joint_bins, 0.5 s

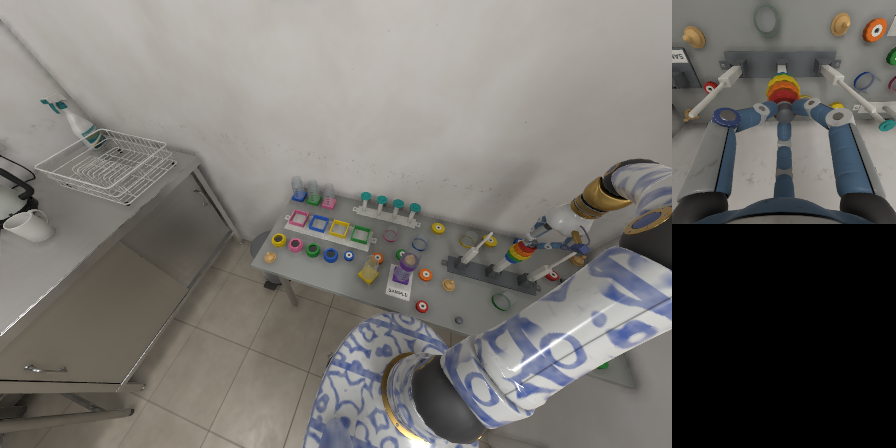R joints 41 35 14 81 -6 64 -87, 520 -263 1040, 4 4 -100, 49 87 5, 20, tips 0 -17 146, 16 10 147, -15 9 146. Torso joints 576. Base. Camera 10 174 1591, 56 19 -80, 32 -95 0

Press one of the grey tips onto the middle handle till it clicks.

125 124 127 116 126 146 130 33 128 127 129 127 127 128 129 127 129 128 128 128 128
